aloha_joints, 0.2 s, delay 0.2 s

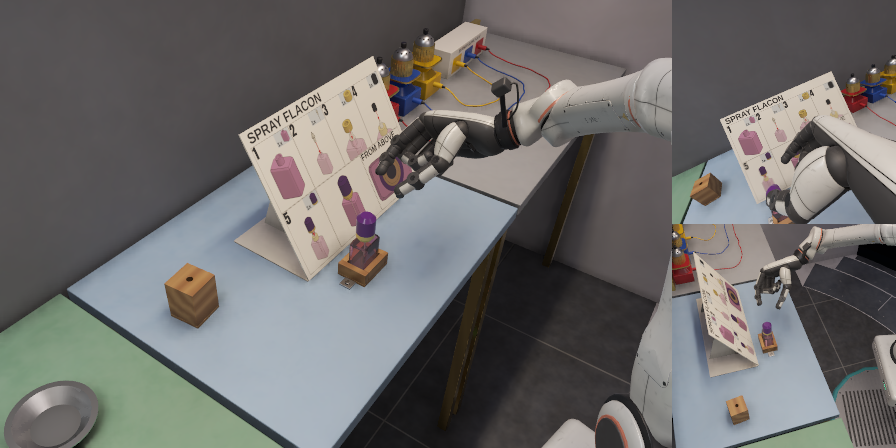R joints 41 11 111 53 66 -60, 616 -152 203, 24 75 -61, 93 -35 -7, 32, tips 21 29 177, 21 104 178, 9 61 103, -14 57 92, -31 56 81. Torso joints 461. Camera 48 522 800, 56 -53 -63, -67 -74 2
[0.707, 0.199, 1.930, 0.917, 1.156, -1.041, 0.23, 0.021, 0.029, 0.177, 0.021, 0.104, 0.178, 0.009, 0.061, 0.103, -0.014, 0.057, 0.092, -0.031, 0.056, 0.081, 0.461]

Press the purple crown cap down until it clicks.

[0.814, 0.217, 1.782, 0.758, 1.330, -1.001, 0.25, 0.021, 0.027, 0.177, 0.021, 0.105, 0.178, 0.008, 0.062, 0.105, -0.014, 0.058, 0.094, -0.030, 0.056, 0.084, 0.461]
